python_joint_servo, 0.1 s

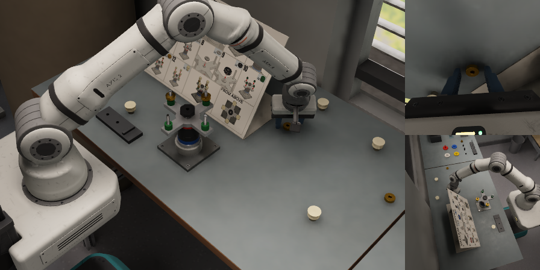R joints 29 49 88 26 42 88, 639 -247 18, 22 22 -95, -69 72 1, 44. Torso joints 517. Base. Camera -301 -833 1068, 50 49 -71, 70 -72 0
arm.servo_j([0.508, 0.847, 1.535, 0.460, 0.726, 1.529])
arm.gripper.move(0.044)
torso.move(0.517)
base.move(0.000, 0.000, 0.000)

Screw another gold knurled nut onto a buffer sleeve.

arm.servo_j([0.507, 0.848, 1.533, 0.458, 0.728, 1.531])
arm.gripper.move(0.013)
